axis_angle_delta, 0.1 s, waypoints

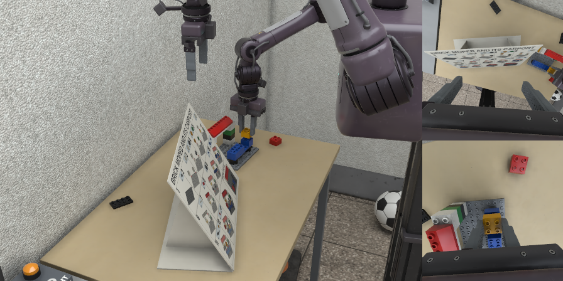R 409 -380 84, 0 0 -100, -95 31 0, 31. L 482 -12 446, 0 0 -100, 0 -100 0, 110. Base. Camera 183 1153 902, 20 -85 -48, -98 -22 -1

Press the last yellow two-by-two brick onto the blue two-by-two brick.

right position: 0.0 0.0 0.1; rotation: 0.11 0.49 0.87 0.5; gripper: 0.1
left position: 0.1 0.0 0.0; rotation: -0.99 0.10 0.14 0.1
base: 0.1 0.0 0.0
